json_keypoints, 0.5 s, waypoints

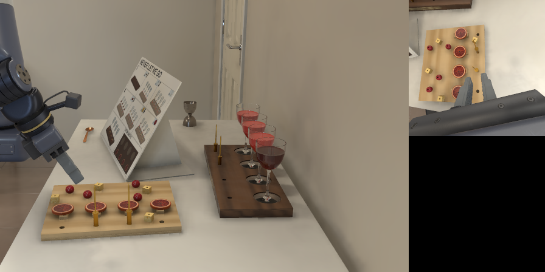R 329 -393 962, 47 18 -87, 35 -94 0, 20. Base. Camera 500 -1331 1348, 9 95 -31, 100 -8 3
{"arm": {"points": [272.8, -414.1, 1066.0, 322.2, -374.2, 962.3, 336.2, -411.8, 962.2]}, "base": [0.0, 0.0, 0.000]}

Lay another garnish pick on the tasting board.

{"arm": {"points": [267.1, -405.0, 1014.3, 317.9, -367.0, 910.4, 330.5, -405.0, 910.4]}, "base": [0.0, 0.1, 0.000]}
